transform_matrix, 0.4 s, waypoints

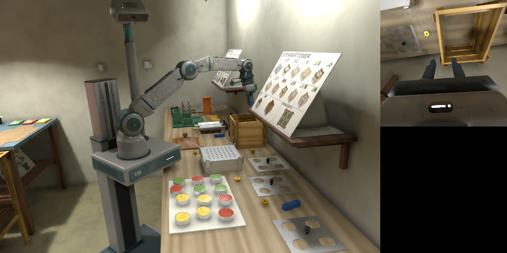R 332 653 271, 12 12 -98, -69 73 1, 40. Base. Camera 1078 -683 615, -65 70 -29, 74 67 -6
matrix: -0.716 -0.687 0.122 0.332 -0.676 0.726 0.124 0.653 -0.174 0.006 -0.985 0.271; gripper: 0.040
base: 0.000 0.000 0.000

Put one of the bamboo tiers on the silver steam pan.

matrix: -0.716 -0.687 0.122 0.334 -0.676 0.726 0.124 0.643 -0.174 0.006 -0.985 0.149
